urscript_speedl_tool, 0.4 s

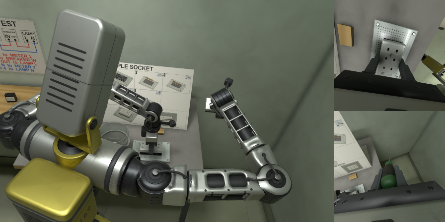R 268 669 745, 23 77 60, 97 -14 -19, 29. L 3 882 718, 0 100 0, -1 0 -100, 51. Base. Camera 925, 6 68 73, 100 -8 0

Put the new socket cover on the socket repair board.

speedl(in_tool([0.000, 0.000, 0.000, 0.00, 0.00, 0.00]), a=5) # right
rq_move(255) # right
speedl(in_tool([0.000, -0.001, 0.017, 0.00, 0.00, 0.00]), a=5) # left
rq_move(160) # left
set_base([0.000, 0.000, 0.000])
